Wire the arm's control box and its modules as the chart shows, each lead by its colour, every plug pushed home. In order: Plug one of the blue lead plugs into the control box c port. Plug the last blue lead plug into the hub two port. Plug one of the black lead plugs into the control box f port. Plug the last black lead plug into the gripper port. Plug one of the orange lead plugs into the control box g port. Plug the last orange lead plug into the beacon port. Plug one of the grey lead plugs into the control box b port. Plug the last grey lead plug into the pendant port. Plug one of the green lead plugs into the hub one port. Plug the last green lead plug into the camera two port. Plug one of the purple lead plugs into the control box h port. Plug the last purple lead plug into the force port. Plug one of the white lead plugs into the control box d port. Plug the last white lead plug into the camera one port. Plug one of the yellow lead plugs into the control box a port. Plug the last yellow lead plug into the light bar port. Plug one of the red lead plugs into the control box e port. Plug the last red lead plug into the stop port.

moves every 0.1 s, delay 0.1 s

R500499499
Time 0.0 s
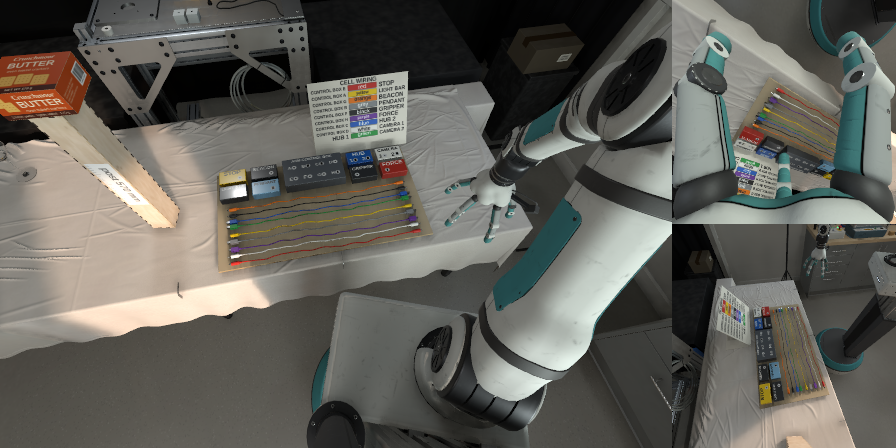C563 R594684356500600500401500517158t500410647i585472647m553573647r447573647l415472647e568542297

B502501502
B508505507
B517511514
B526517521
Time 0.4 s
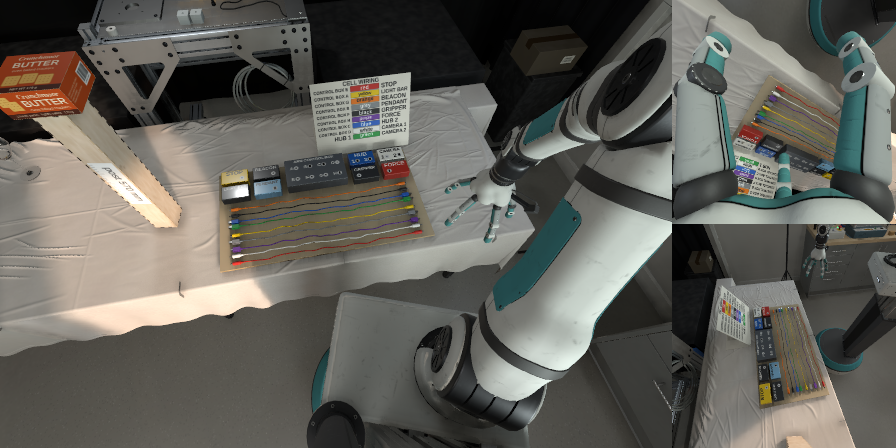C562 R594683357500600500401500517158t500410647i585472647m553573647r447573647l415472647e568542297

B533521527
B538525533
B543529537
B547531540
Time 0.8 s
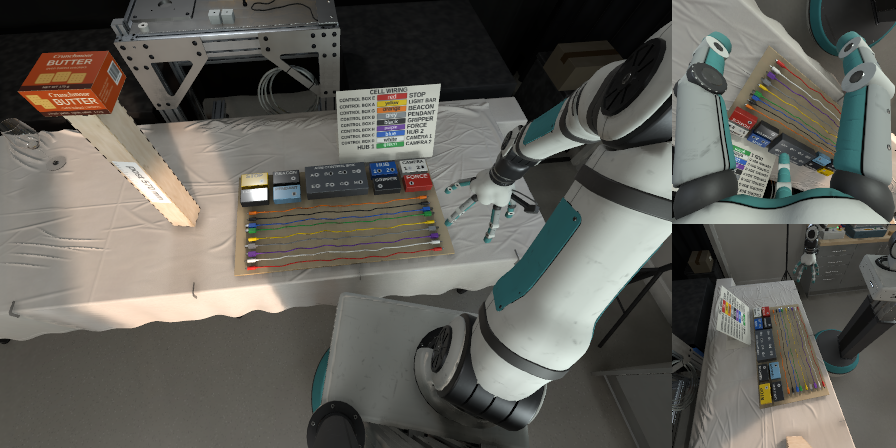C562 R594684356500600500401500517158t500410647i585472647m553573647r447573647l415472647e569542294

B549532542
B549533542
B548533541
B545531539
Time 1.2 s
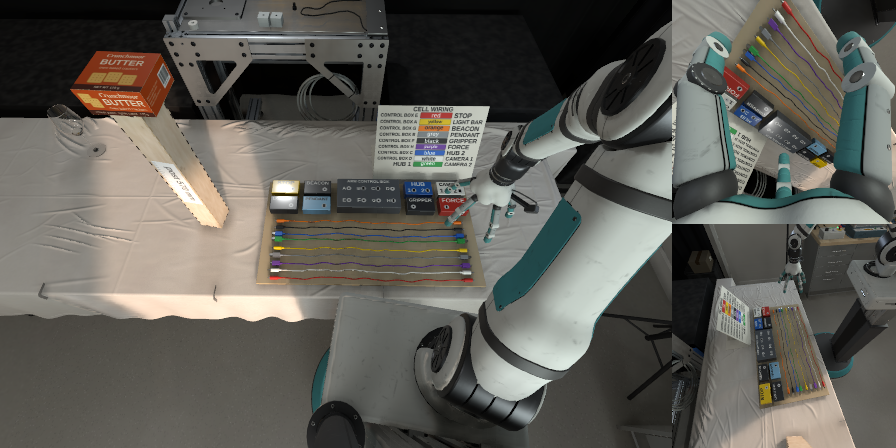C563 R594684356500600500401500517158t500410647i585472647m553573647r447573647l415472647e567542297

B541527536
B536523531
B530519526
B523515519
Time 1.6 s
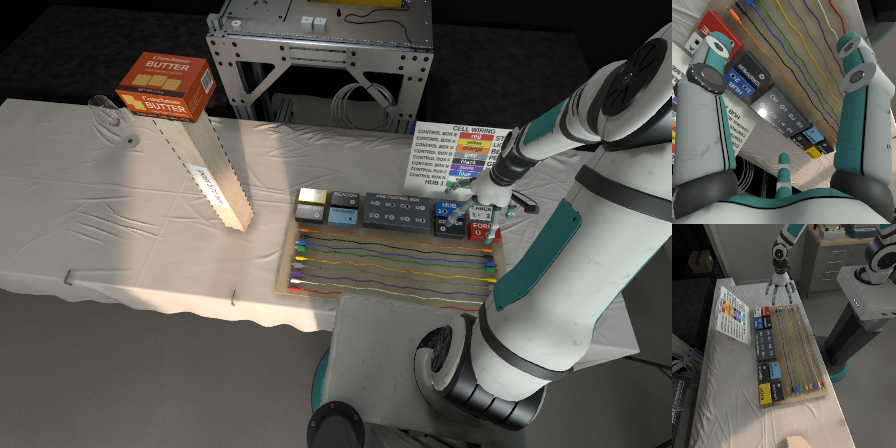C563 R594684355500600500401500517158t500410647i585472647m553573647r447573647l415472647e569542294

B515509512
hold
hold
hold
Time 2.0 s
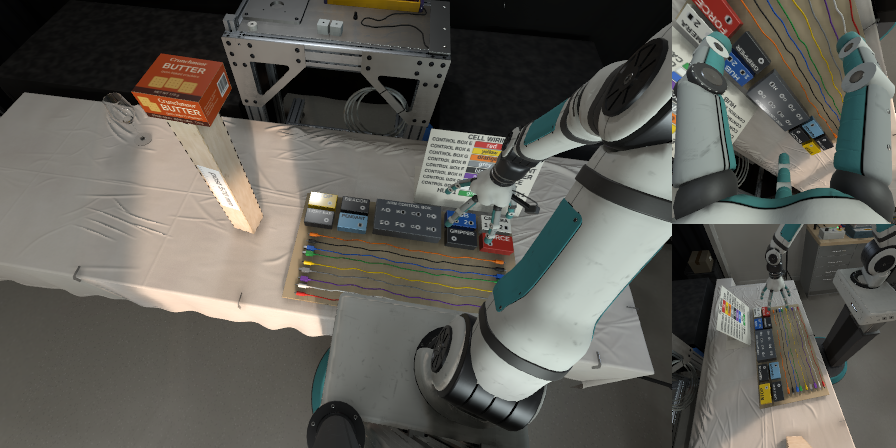C563 R594683355500600500401500517158t500410647i585472647m553573647r447573647l415472647e568542296

hold
hold
hold
hold
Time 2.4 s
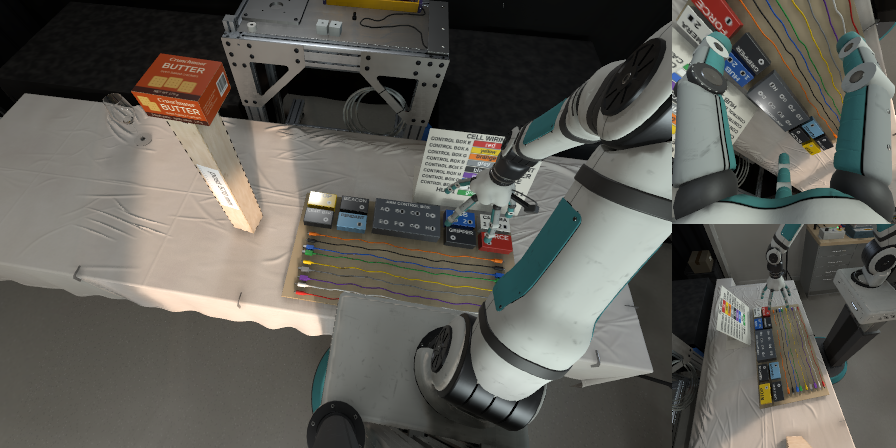C563 R594684356500600500401500517158t500410647i585472647m553573647r447573647l415472647e568542297

hold
Rt500491495i507498496m500500499r495506496l500500499
Rt500480488i512496493m492490504r492511493l512504504
Rt500478486i514495492m491487505r491512492l515505505
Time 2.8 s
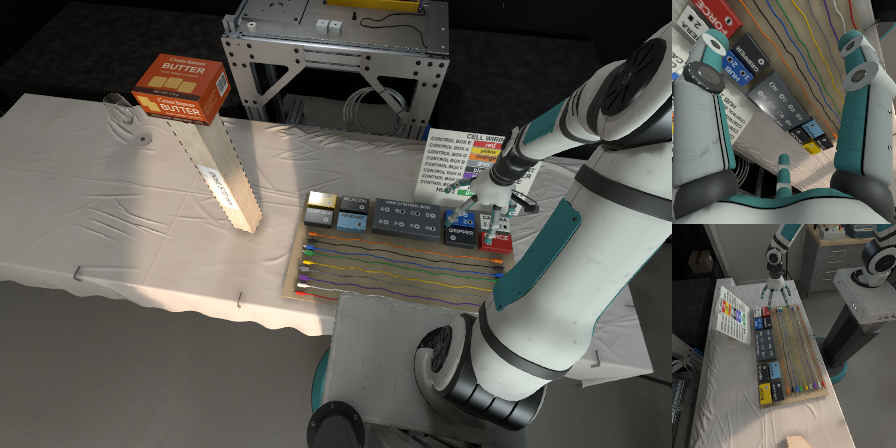C563 R594684356500600500401500517158t500405644i589471645m552572647r445576645l415472647e568542297

Rt500481485i514496491m491487504r492511491l515505504
Ri513496491m491487503r493510492l515505503
Rt500495495i511496491m490487502r494509492l516505502
Ri508497493m490487501r495507493l516505501
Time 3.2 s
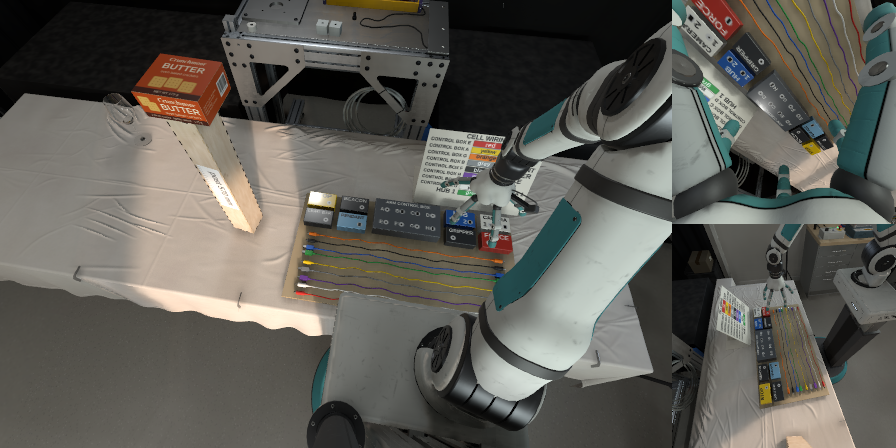C563 R594684356500600500401500517158t500382627i606466634m541556652r435590635l434479652e568542297

Rm490487501l515505501
Rm491487499l515505499
Rm491487499l515505499
Rm491487498l515505498
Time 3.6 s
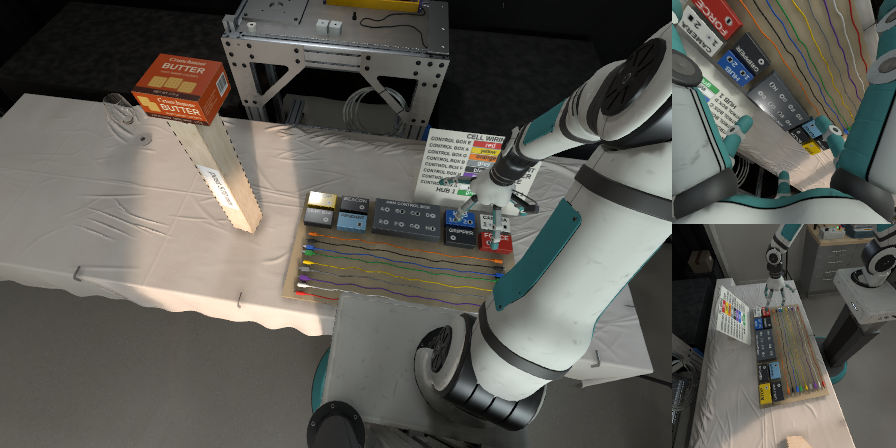C563 R594684356500600500401500517158t500382627i611464630m527538652r432594630l456485652e568542297

Rm491487497l515505497
Rm491487496l515505496
Rm491488496l514505496
hold
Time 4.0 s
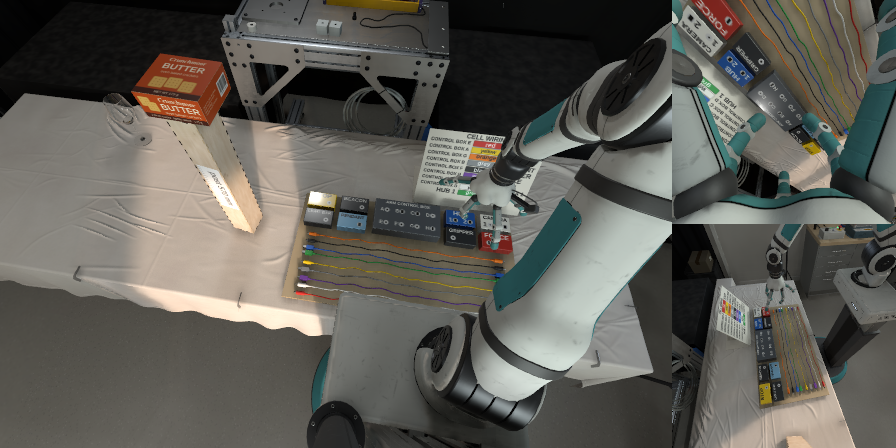C563 R594684356500600500401500517158t500382627i611464630m517523648r432594630l473491648e568542297

R500499498
hold
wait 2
R501500499
R501504499e500505500
